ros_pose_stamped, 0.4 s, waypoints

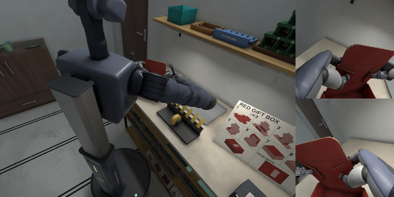R 608 -86 162, 6 85 -53, 100 -8 0, 3, tips 14 35 124, 21 54 124, 4 53 123, -11 43 56, -22 42 51. L 609 39 177, 0 -85 -52, -100 0 0, 2, tips 14 -38 123, 24 -56 125, 5 -55 124, -10 -43 57, -22 -41 52. Base. Camera -355 -392 807, 68 30 -67, 42 -91 2
right_pose: {position: {x: 0.6082, y: -0.0858, z: 0.1620}, orientation: {x: -0.641, y: -0.595, z: -0.355, w: 0.329}}
right_gripper: {position: 0.0031}
right_thumb: {thumb_x: 0.0144, thumb_y: 0.0354, thumb_z: 0.1236}
right_index: {index_x: 0.0213, index_y: 0.0536, index_z: 0.1245}
right_middle: {middle_x: 0.0042, middle_y: 0.0534, middle_z: 0.1233}
right_ring: {ring_x: -0.0106, ring_y: 0.0430, ring_z: 0.0556}
right_little: {little_x: -0.0221, little_y: 0.0416, little_z: 0.0509}
left_pose: {position: {x: 0.6087, y: 0.0388, z: 0.1768}, orientation: {x: 0.617, y: -0.617, z: 0.343, w: 0.346}}
left_gripper: {position: 0.0024}
left_thumb: {thumb_x: 0.0143, thumb_y: -0.0380, thumb_z: 0.1227}
left_index: {index_x: 0.0236, index_y: -0.0557, index_z: 0.1247}
left_middle: {middle_x: 0.0045, middle_y: -0.0550, middle_z: 0.1241}
left_ring: {ring_x: -0.0105, ring_y: -0.0428, ring_z: 0.0567}
left_little: {little_x: -0.0219, little_y: -0.0412, little_z: 0.0518}
base: {forward: 0.0000, left: 0.0000, turn_left: 0.000}

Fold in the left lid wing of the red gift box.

right_pose: {position: {x: 0.5953, y: -0.0828, z: 0.1613}, orientation: {x: -0.641, y: -0.595, z: -0.354, w: 0.330}}
right_gripper: {position: 0.0120}
right_thumb: {thumb_x: 0.0146, thumb_y: 0.0303, thumb_z: 0.1236}
right_index: {index_x: 0.0205, index_y: 0.0589, index_z: 0.1249}
right_middle: {middle_x: 0.0059, middle_y: 0.0585, middle_z: 0.1237}
right_ring: {ring_x: -0.0108, ring_y: 0.0431, ring_z: 0.0552}
right_little: {little_x: -0.0217, little_y: 0.0416, little_z: 0.0511}
left_pose: {position: {x: 0.6094, y: 0.0369, z: 0.1726}, orientation: {x: 0.618, y: -0.618, z: 0.342, w: 0.346}}
left_gripper: {position: 0.0000}
left_thumb: {thumb_x: 0.0182, thumb_y: -0.0666, thumb_z: 0.1093}
left_index: {index_x: 0.0206, index_y: -0.0406, index_z: 0.1182}
left_middle: {middle_x: 0.0049, middle_y: -0.0409, middle_z: 0.1168}
left_ring: {ring_x: -0.0107, ring_y: -0.0430, ring_z: 0.0563}
left_little: {little_x: -0.0215, little_y: -0.0412, little_z: 0.0518}
